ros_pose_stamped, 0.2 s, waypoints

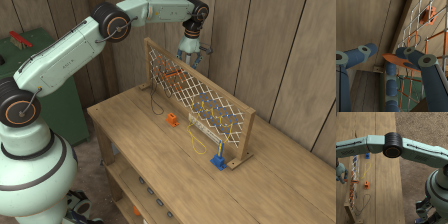R 641 -20 1012, -13 3 -99, -97 21 13, 29, tips 0 -35 147, 15 7 149, -15 7 149. Base. Camera -58 -832 1742, 44 59 -68, 80 -60 -1
pose: {position: {x: 0.6405, y: -0.0203, z: 1.0125}, orientation: {x: 0.625, y: -0.778, z: -0.052, w: 0.040}}
gripper: {position: 0.0295}
thumb: {thumb_x: 0.0000, thumb_y: -0.0355, thumb_z: 0.1467}
index: {index_x: 0.0150, index_y: 0.0068, index_z: 0.1486}
middle: {middle_x: -0.0148, middle_y: 0.0067, middle_z: 0.1487}
base: {forward: 0.0000, left: 0.0000, turn_left: 0.000}

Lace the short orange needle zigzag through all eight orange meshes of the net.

pose: {position: {x: 0.6407, y: -0.0202, z: 1.0126}, orientation: {x: 0.625, y: -0.778, z: -0.052, w: 0.040}}
gripper: {position: 0.0149}
thumb: {thumb_x: 0.0000, thumb_y: -0.0356, thumb_z: 0.1467}
index: {index_x: 0.0081, index_y: 0.0061, index_z: 0.1462}
middle: {middle_x: -0.0072, middle_y: 0.0057, middle_z: 0.1461}
base: {forward: 0.0000, left: -0.0002, turn_left: 0.000}
